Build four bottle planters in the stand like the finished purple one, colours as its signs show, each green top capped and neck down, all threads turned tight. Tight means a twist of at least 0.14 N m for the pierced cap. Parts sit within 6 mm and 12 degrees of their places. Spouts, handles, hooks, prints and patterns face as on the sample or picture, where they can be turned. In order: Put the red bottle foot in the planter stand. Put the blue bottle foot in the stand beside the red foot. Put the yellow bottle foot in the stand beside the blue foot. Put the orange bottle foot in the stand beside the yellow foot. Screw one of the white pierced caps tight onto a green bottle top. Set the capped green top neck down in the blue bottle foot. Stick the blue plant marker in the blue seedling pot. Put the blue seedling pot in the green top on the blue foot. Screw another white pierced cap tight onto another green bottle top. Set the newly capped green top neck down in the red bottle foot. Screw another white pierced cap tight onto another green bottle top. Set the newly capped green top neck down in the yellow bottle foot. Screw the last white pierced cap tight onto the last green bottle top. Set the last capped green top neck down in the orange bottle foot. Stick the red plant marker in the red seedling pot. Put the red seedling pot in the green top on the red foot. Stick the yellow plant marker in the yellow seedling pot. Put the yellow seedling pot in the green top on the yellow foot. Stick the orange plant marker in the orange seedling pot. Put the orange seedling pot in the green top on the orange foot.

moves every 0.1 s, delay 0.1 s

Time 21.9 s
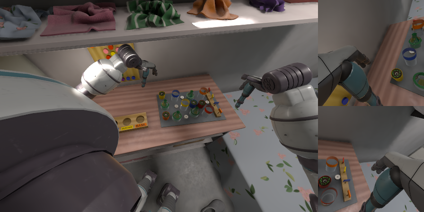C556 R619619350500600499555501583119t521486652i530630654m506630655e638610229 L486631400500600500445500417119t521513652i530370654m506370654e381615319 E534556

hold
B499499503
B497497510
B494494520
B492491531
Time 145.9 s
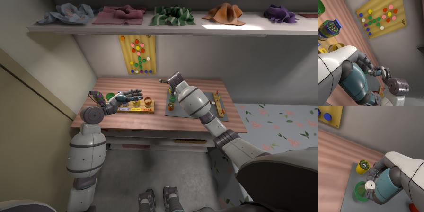C552 R534662413498600499545501589020t520538652i533579654m508578653e590638300 L475612361597500523520450416079t521492653i533392655m509392655e422657224 E492553

R499503499499529498500
R499503499499519498500
hold
hold
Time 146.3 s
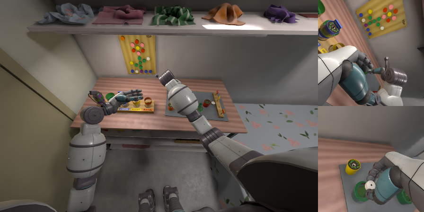C552 R534662412499600499577501563020t520538652i533579654m508579653e575640304 L475612361597500523520450416079t521492653i533392655m509392655e423657224 E492553

R500502500 L502500500499500500500
R500496500500499500500e504497503 L505500503493502499500
R500487500500496500500 L510500507486504497500
R500473500500488501500t504520494i498489496 L517499512477506496500
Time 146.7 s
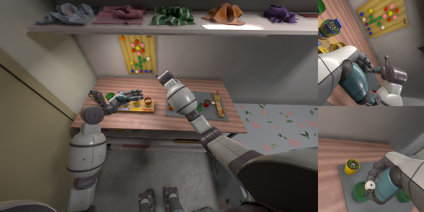C552 R534662412500600499578500563020t520538652i533579654m508579653e574639305 L476612361597500522519447417079t521492653i533392655m509392655e422657226 E492553

R501465498500480504500 L523500515469508496500
R503461489502474514500 L527500518462509496500
R504462478504471524500e543508470 L529500520458510497500
R505466469507471532500 L529500518460510498500
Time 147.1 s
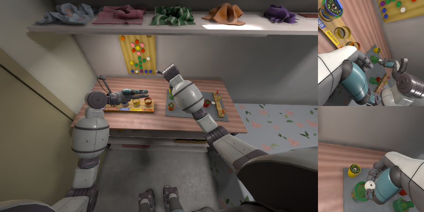C552 R533649411493600500560505580021t521538652i533579654m508578653e583638303 L484612366599500513507417444079t521492653i533392655m509392655e420654247 E492553

R505470466509474536500 L526499516465510499500e491472564
R504473465512477538500 L520500512473508500500e479471548
R502474465515479538500 L511499509481505500500e477475534
R502477464517481538500e506522430 L504502504489503500500e487486518
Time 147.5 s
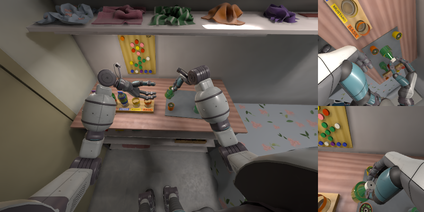C552 R532636398449586501522512597021t521538652i533579654m508578653e598644283 L494612372600500500500401490079t521492653i533392655m509392655e416643273 E492553

R502477465519483539500e494521433
R502476466521486539500e481520438
R502479468522490537500e468520445
R501482471521493534500
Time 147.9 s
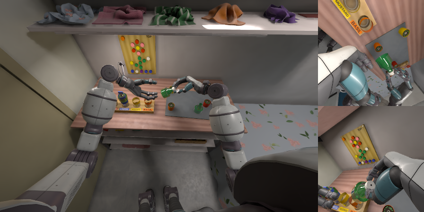C552 R531624384413549501496490599021t521538652i533579654m508578653e598652257 L496612373600500497500400500079t521492653i533392655m509392655e413640278 E492553

R500485475519495530500e465513465
R499488480516497524500e479507474
R500492485511499518500e487504482
R500496492506499511500e491503490
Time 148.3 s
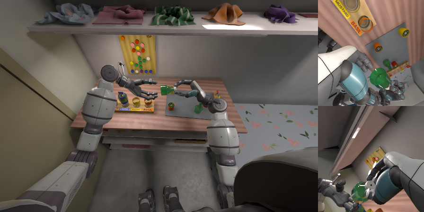C552 R531615374401511503498462592021t521538652i533579654m508578653e586657242 L496612373600500497500400499079t521492653i533392655m509392655e414640278 E492553

R500499497e495501496
Re499500500
R500501500500500501500
L500501500
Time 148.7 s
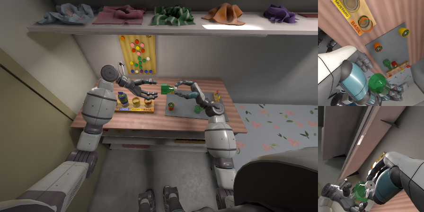C552 R531614372400501502502457590021t521538652i533579654m508578653e583658240 L496612373600500497500400499079t521492653i533392655m509392655e414640278 E492553

Rt501520494m500491497
hold
hold
hold
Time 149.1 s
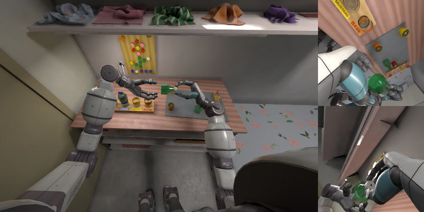C552 R531614372400500503502457590021t521538652i533579654m509578654e583658240 L496612373600500497500400499079t521492653i533392655m509392655e414640278 E492553

L507500500
L513500500
L519500500
L521500500
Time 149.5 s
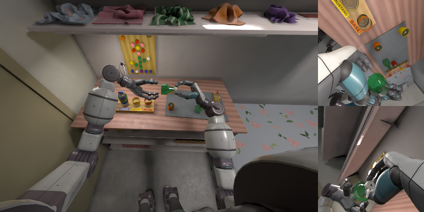C552 R531614372400500503502457590021t521538652i533579654m509578654e583658240 L499612373600500497500400500079t521492653i533392655m509392655e415640278 E492553

L521500500
L520500500
L516500499
L512500499
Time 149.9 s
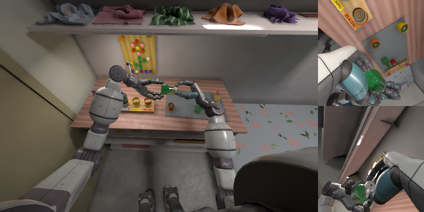C552 R531614372400500503502457590021t521538652i533579654m509578654e583658240 L507612373600500497500400499079t521492653i533392655m509392655e419641280 E492553

L506500500
hold
L500500500
hold
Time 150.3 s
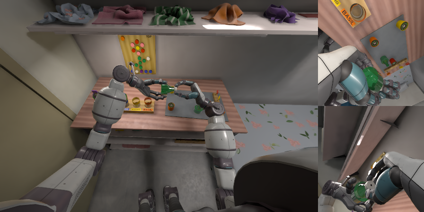C552 R531614372400500503502457590021t521538652i533579654m509578654e583658240 L510612373600500497500400500079t521492653i533392655m509392655e421641280 E492553

Lt500498500i500501500m500502500
Lt500495500i500504500m500505500
Lt500492500i500508500m500509500
Lt500489500i500510500m500511500
Lt500489500i500511500m500511500
Lt500502500i500511500m500502500
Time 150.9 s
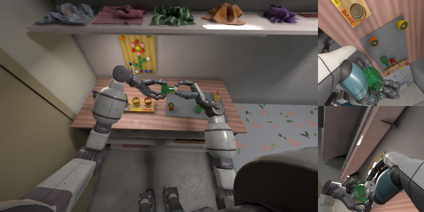C552 R531614372400500503502457590021t521538652i533579654m509578654e583658240 L510612373600500497500400500065t521485653i533399655m509400655e421641280 E492553

Lt500498500i500501500m500502499
Lt501489499i500502499m500505498
Lt502479498i499504499m500508498
Lt502479497i499507499m500509498
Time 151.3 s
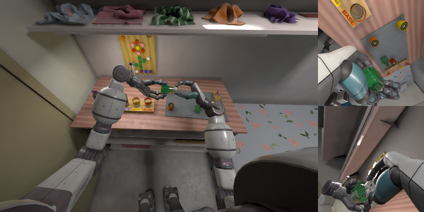C552 R531614372400500503502457590021t521538652i533579654m509578654e583658240 L510612373600500497500400500062t521485653i534403655m509402655e421641280 E492553

R500500500499500500500 L500500500501500500500t501478497i499511499m500512498
R500500500495500500500 L500500500508500500500
R500500500490500500500 L500500500517500500500
R500499499485500500500 L500500500527500499500
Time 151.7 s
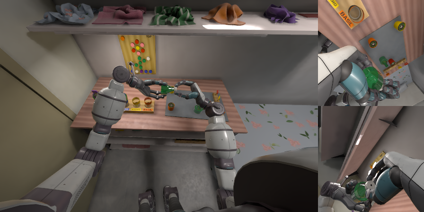C552 R531614372400500502502461592021t520538652i533579654m509578654e584658239 L510612373600500497500400492057t522481653i534404655m509403655e421641279 E492553

R500499499481500501500 L500499499534499498500
R499499499477500501500 L500500499542499498500
R499500500473500501500t504520494 L500500500548499498500
R500499500472500500500 L500500500551499498500
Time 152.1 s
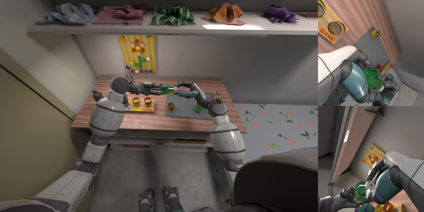C552 R531614372400500502502489599021t520538652i533579654m509578654e597654238 L510612373600500496498417444057t521481653i534404655m509404655e419646268 E492553

R500500500472500500500 L500500500550499498500
R499499500474500500500 L500500500546499497500
R499499500477501500500 L500500500541499497500e486502477
R499500500479501500500 L500500500537499497500e465491490
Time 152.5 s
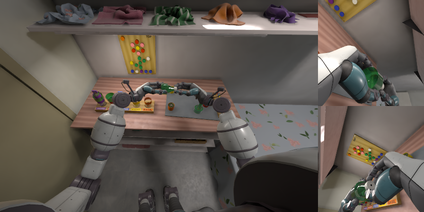C552 R531613372400500502502526596021t521538653i533579654m509578654e613647241 L510612373600501496497470405057t521481653i534404655m509404655e419652252 E492553

R499500500482500501500 L499500500532499498500e462486500
R499499501484500501500 L499501501528499498500e486495499
R499500501485500500500 L500502501525499498500
R501500500486500500500 L501501500525500498500
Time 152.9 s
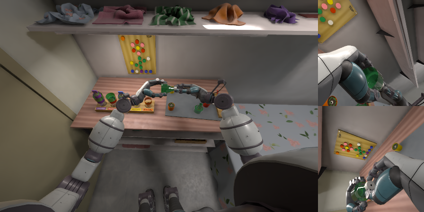C552 R531613372400500503502550587021t521538653i533579654m509578654e619644245 L510612373600501498497515401057t521481653i534404655m509404655e409649250 E492553

R501499500485499500500 L502499500528500498500
R500500500483499500500 L501499500531500498500
R499500500482500500500 L500500501532500498500
R499500500480500500500 L500501501535500498500
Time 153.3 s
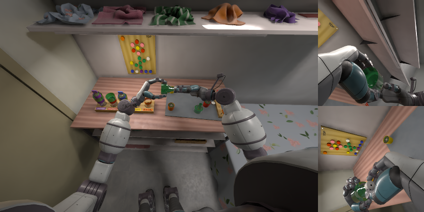C552 R530613371400500502502568573021t521538653i533579654m509578654e623640251 L510612373600501498498552415057t521482653i534404655m509404655e427656247 E492553

R499500500477499500500 L500500501541501498500
R500500501475499500500 L501500500545501498500
R500500501473500500500 L502499501548501498500e521487543
R499499501472500500500 L501500501550501499500e503483549
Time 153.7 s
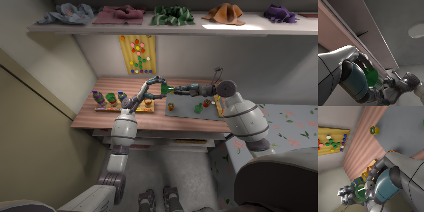C552 R530613372400500502501588547021t521538653i533579654m509578654e627636259 L510612373600500498500590457057t521481653i534404655m509404655e448656255 E492553

R498499501471499501500 L499499501552501499500e496478554
R498500501471499501500 L499500500553501499500e485475555
R499499501471499501500 L501499500553501499500e465469556
R499500500472499500500 L501499500552501500500e450464554
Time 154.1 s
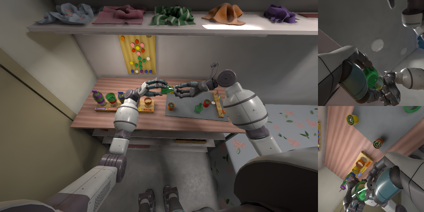C552 R530613372400500503500600508021t521538653i533579654m509578654e630630271 L510612373600499499501596529057t521481653i534404655m509404655e447649274 E492553

R498500500474499500500 L499499501546501500500e451463547
R498500500478499500500 L498500500540501500500e458466538
R499500500482499501500 L499501500532501501500e471473527
R499499500487500501500t507520494m500488495 L500500500524501501500
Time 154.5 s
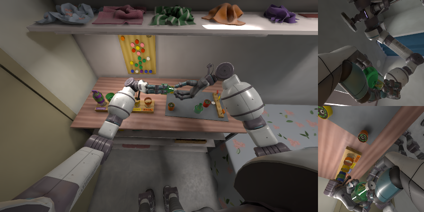C552 R530613372400501502500597474021t517538652i533578653m509580654e629627281 L510612373600498498503561579057t524481653i533404655m509404655e430636292 E492553

R500499500493500500500 L500500500513501502500t497480497
R500499500t511520495i498491498
L500500500t495480497
Rt513520494
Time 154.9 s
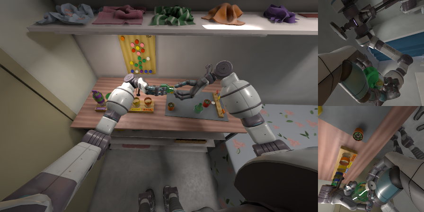C552 R530613372400501502500594466020t514538652i534577653m510580654e628626284 L510612373600499497503549587057t525481653i533404655m509404655e426631296 E492553

R499500500499500501500t509514497i498494498m499492497
R500500500t502503499i500499499m500498499
R501500499t500499500i500501500m500501500 Lt495480497
hold
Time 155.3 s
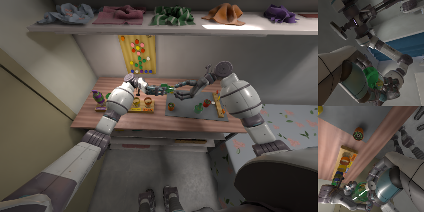C552 R530613372400500502499594466022t514537652i534578653m510581654e628626283 L510612373600499497503549587057t523481653i533404655m509404655e426631296 E492553

R504500500t501499500i500501500m500501500 L498500500501499501500
R509500501500500500500m500502500 L492501501500499503500e487497499
R518501502505500499500t501497500i500503500m500504500 L486502502498497508500e474493499
R528503505515500496500t503494500i500506500m500505500 L482505503495495516500e464490497
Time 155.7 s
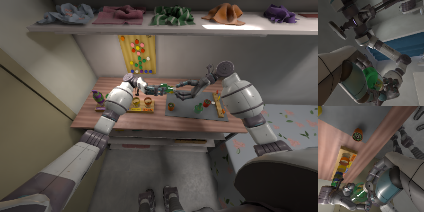C552 R533613372400500502499594467025t514536652i534580654m510582654e629626283 L508613373600502498500549587057t518481653i534405655m509404655e424631296 E492553

R536506508527499493500t505494501 L481506504492491523500t502480497m500511497e459488494
R544508512538498491500t505496501i500504501m499502500 L480509505489487530500e452485490
R548511515545496490500t504498501 L480511506488482534500e447481488
R550511516547495489500 L479513506490478535500
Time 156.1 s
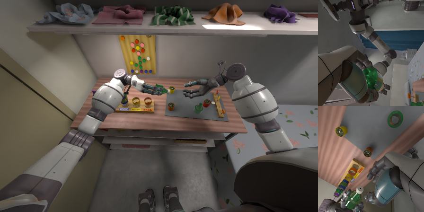C552 R548616376400509501509599508036t519530653i534586654m509587654e637623274 L500617376592537510470554578057t519481653i534405655m509403655e408626294 E492553

R549511516547494489500 L480513507492475533500t503480497
R548511516547492489500t501500500e497514462 L480513507493472531500
R548514517545490487500e491516468 L479513508493470527500
R550520518541489482500 L474512511488467521500
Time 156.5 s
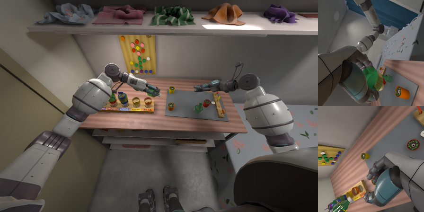C552 R568621383403524500517571568037t521529653i534586655m509587654e640625259 L491625380558576531423537552057t520481653i534405655m509404655e388617289 E492553

R552526519536488476500 L468510515482464515500
R549537518526488470500 L464511518476461509500
R546540518518489465500 L463509520474460506500
R543542517512489462500 L462508521475458506500t503480497
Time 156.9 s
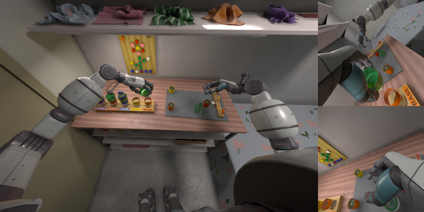C552 R589634391417556501519527595037t521529653i534586655m509587654e640626254 L476630386525593528404527498057t520481653i534405655m509404655e375608285 E492553

R542544516510489460500 L462509520478458508500
R541545516508488460500 L465509518482461509500
R539545515506487462500 L472511515486467508500
R535541514504488466500 L482515511491478506500
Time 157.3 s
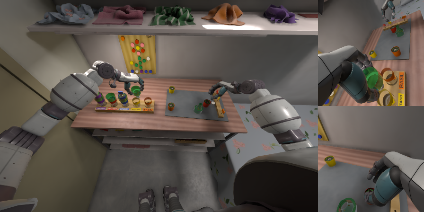C552 R608654397458591500510505599037t521529653i534586655m509587654e649616259 L461634393505600506419508441057t521481653i534404655m509404655e371602286 E492553

R530536512502489470500 L490518506495488504500
R522528510501492476500 L496512502498495503500
R515519507501494483500
R508510503 L500499500
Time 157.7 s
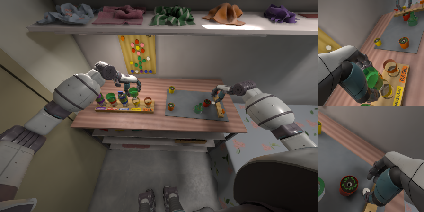C552 R621667402496600499496501600037t521529653i534586655m509587654e651611264 L457640394500600499430499429057t521481653i534404655m509404655e372602287 E492553

R503503500500499497500
hold
hold
hold
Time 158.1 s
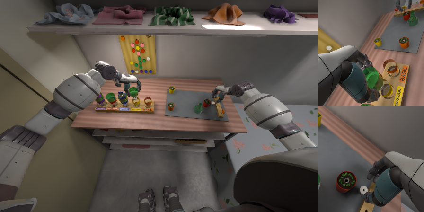C552 R623669402500600499494501600037t521529653i534586655m509587654e651611266 L457639394499600500430499429057t521481653i534404655m509404655e372602287 E492553

hold
R499500500
hold
R499501501
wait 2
R500501500 L500501500t503479497
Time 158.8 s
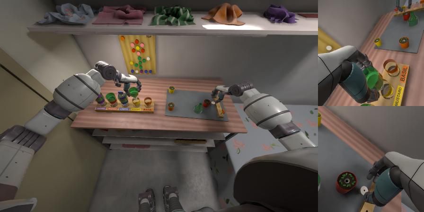C552 R622669402500600499494501600037t521529653i534586655m509587654e650611266 L457639394499600500430499429057t521481653i534404655m509404655e372602287 E492553

R500508499 L500505500t503484498i499507499m500508499
R500516499 L500511500t502488498i499505499m500506499
R500524500 L500517500500500499500t501490499i499504499m500505499
R500525501 L500520500t500492499i499504499m500504499
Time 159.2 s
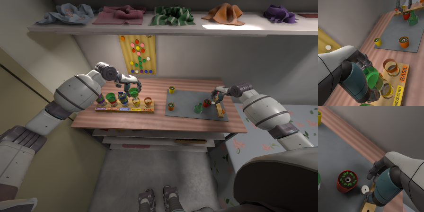C552 R622672402500600499494501600037t521529653i534586655m509587654e650612266 L457642395499600500430499429058t522482653i534404655m509404655e372602287 E492553

R500521500 L500522500t500493499i500503499
R500515500 L500522500t500494499i500503500m500504499
R500508500 L500521500m500503499
L500519500t500494500e501504498
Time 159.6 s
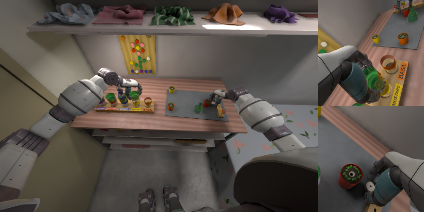C552 R622681402500600499494501600037t521529653i534586655m509587654e647616266 L457650395500600500430500429060t522483653i534403654m509403655e373606285 E492553

Ri500501500 L501513500i499502500
R500502499500500500500 L501509500t500495500m500503500
hold
Li500502500
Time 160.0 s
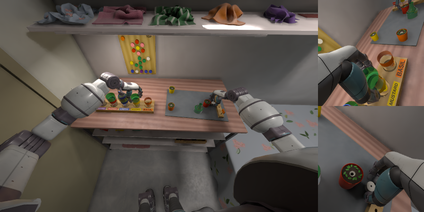C552 R622681402500600499494501600037t521529653i534586655m509587654e647616266 L457656394500600500430500429061t522484653i534403655m509403655e374607284 E492553

L500501500
Ri499501500
Rt501501500i500498500m500499500 Lt500496500i500502500m500502500
Rt500505500i500495500m500495500 Lt500499500i500501500m500501500
Rt501508500i500491500m500492500 Lt500501500i500499500m500499500
Rt500510500m500490500
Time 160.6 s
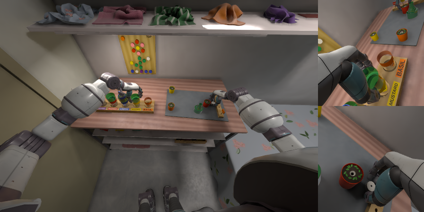C552 R622681402500600499494501600035t521530653i534586655m509585654e647616266 L457656394500600500430500429061t522484653i534403655m509402655e374607284 E492553

Rt501510498i499496499m500497499 Lt500501500i500499500m500499500
Rt502519495i499493498m500494497 L500501501t500501500i500499500m500499500
Rt503525491i499490496m499491495 Lt500503500i500497500m500497500
Rt502522493i499489497m499489496 L500500501t500507500i500493500m500492500
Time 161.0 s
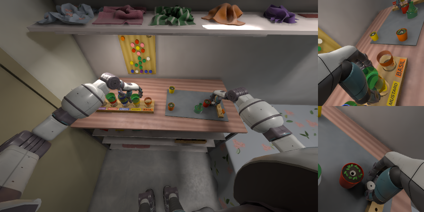C552 R622681402500600499494501600023t521536653i533579654m509580654e647616266 L457656394500600500430500429064t522486653i534402655m509401655e374607284 E492553

Ri498488497m499489496 Lt500507500i500491500m500491500
R500501500t502521494 Lt500504500
Rm500489496 Lm500498499
hold
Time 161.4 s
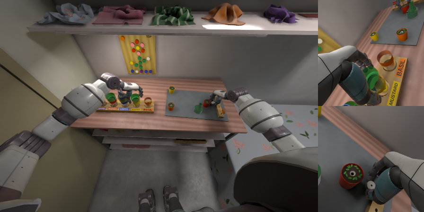C552 R622681402500600499494501600021t521538653i533578654m508579654e647616266 L457656394500600500430500429079t522492653i534393655m509392655e374607284 E492553

R501500500
R501494500
R500485500 L500499500
R498472499500498500500 L500498500
